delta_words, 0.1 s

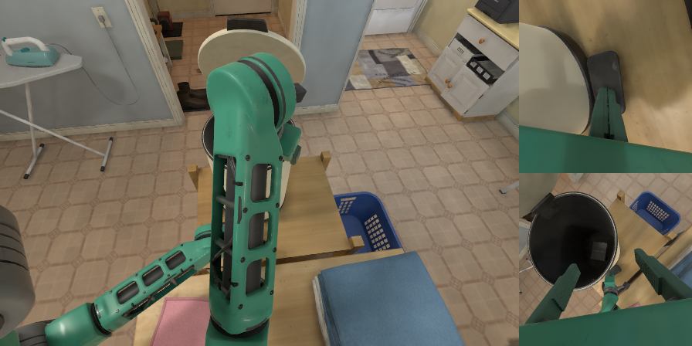R 25 384 313, 14 89 44, 89 7 -44, 96. L -52 780 276, 28 85 44, -49 52 -70, 0. Base. Camera 773, 0 84 55, 100 0 0

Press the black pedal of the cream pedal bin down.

R right 24 down 1 near 52 tipnear 1 L left 1 down 12 near 1 tipaway 0 B500500500
